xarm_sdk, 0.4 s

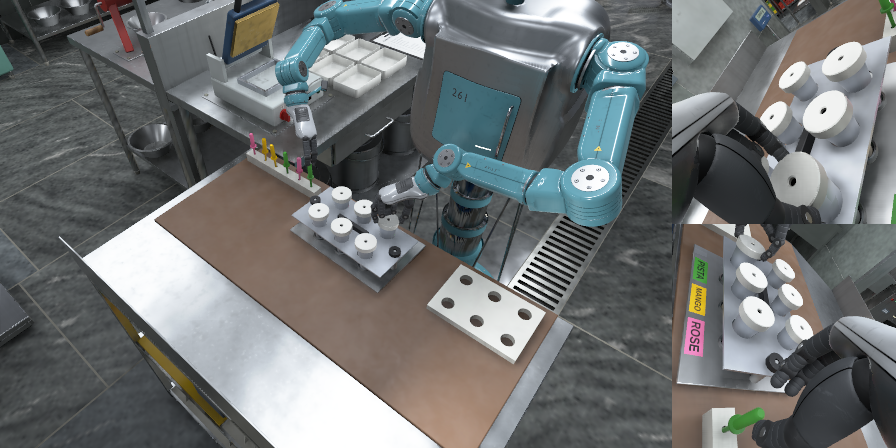R 352 -342 1002, 3 4 -100, 61 79 5, 34, tips 15 23 124, 21 70 126, 4 74 125. L 390 -46 975, 9 -10 -99, -70 70 -13, 31, tips 15 -14 124, 15 -75 125, 6 -45 63. Base. Camera 1056 378 1798, -51 -45 -73, -65 76 -2
right.set_servo_cartesian([352.2, -341.5, 1001.7, 177.2, 0.3, 142.3])
right.set_gripper_position(301)
right.move_thumb(14.9, 23.2, 124.5)
right.move_index(21.3, 70.4, 125.6)
right.move_middle(4.1, 74.0, 125.4)
left.set_servo_cartesian([389.6, -46.4, 974.6, -172.3, -0.1, -135.1])
left.set_gripper_position(272)
left.move_thumb(14.9, -14.4, 124.2)
left.move_index(15.1, -75.5, 125.5)
left.move_middle(6.1, -44.8, 62.6)
base.move(0.0, 0.0, 0.0)

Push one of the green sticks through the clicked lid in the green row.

right.set_servo_cartesian([352.3, -341.5, 1001.7, 177.2, 0.3, 142.3])
right.set_gripper_position(217)
right.move_thumb(15.4, 27.1, 124.0)
right.move_index(21.3, 65.7, 125.1)
right.move_middle(4.1, 69.1, 124.7)
left.set_servo_cartesian([390.3, -46.8, 968.0, -179.1, 0.1, -135.1])
left.set_gripper_position(139)
left.move_thumb(16.1, -34.6, 120.6)
left.move_index(17.3, -55.1, 121.2)
base.move(0.0, -0.2, 0.0)
